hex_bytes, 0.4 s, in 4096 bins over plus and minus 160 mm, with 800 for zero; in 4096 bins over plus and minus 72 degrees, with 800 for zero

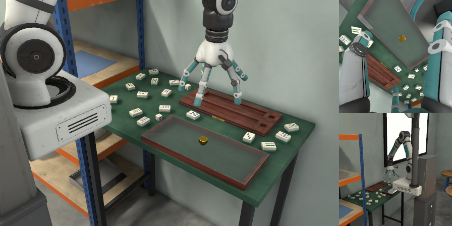R 126 428 833, 0 100 0, -72 0 69, 158, tips 0 -88 147, 112 -36 130, 52 71 147, -52 71 147, -112 -36 130. Base. Camera 612, 0 52 85, 100 -1 0

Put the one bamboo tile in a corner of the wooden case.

74EA358038018039482CF80089580380080080079A76C80586676C805800800800800800800
